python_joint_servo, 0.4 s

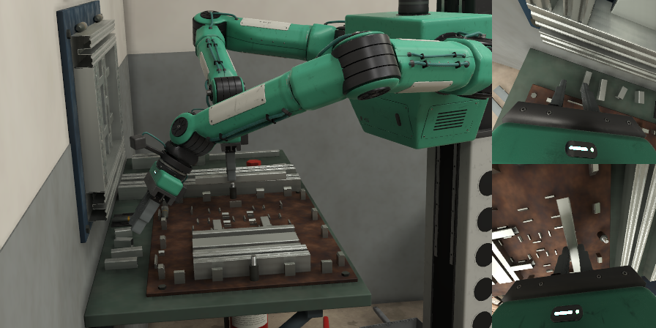R joints 102 40 -114 120 90 -72 97, 478 -156 86, -1 -1 -100, -31 -95 1, 18. L joints 99 25 -119 81 -112 45 -116, 792 125 98, 58 -9 -81, -15 -99 0, 31. Torso joints 606. Base. Camera 1104 1434 563, -37 -89 -26, -92 40 -4
right.servo_j([1.774, 0.697, -1.989, 2.095, 1.566, -1.257, 1.686])
right.gripper.move(0.018)
left.servo_j([1.734, 0.428, -2.073, 1.413, -1.951, 0.782, -2.033])
left.gripper.move(0.031)
torso.move(0.606)
base.move(0.000, 0.000, 0.000)

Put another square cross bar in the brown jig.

right.servo_j([1.699, 0.428, -1.952, 1.854, 1.593, -1.228, 1.720])
right.gripper.move(0.009)
left.servo_j([1.735, 0.429, -2.073, 1.415, -1.951, 0.782, -2.031])
